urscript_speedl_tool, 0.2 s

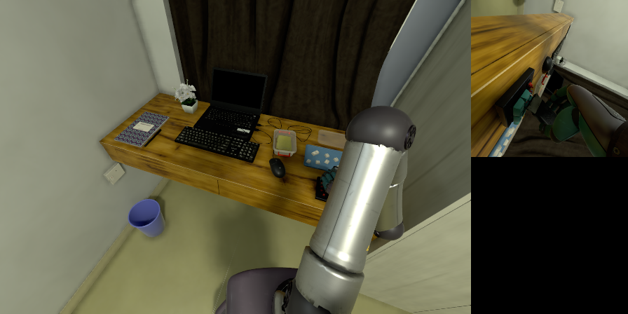R 389 611 448, 33 29 90, -94 1 35, 36, tips 16 21 124, 21 72 125, 4 72 125, -13 68 122, -28 68 110. Base. Camera 695, 0 74 68, 100 0 0

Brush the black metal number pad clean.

speedl(in_tool([0.077, 0.001, -0.001, 0.00, 0.00, 0.00]), a=5)
rq_move(200)
set_thumb([0.000, 0.000, 0.000])
set_index([0.000, 0.000, 0.000])
set_middle([0.000, 0.000, 0.000])
set_ring([0.000, 0.000, 0.000])
set_little([0.000, 0.000, 0.000])
set_base([0.000, 0.000, 0.00])
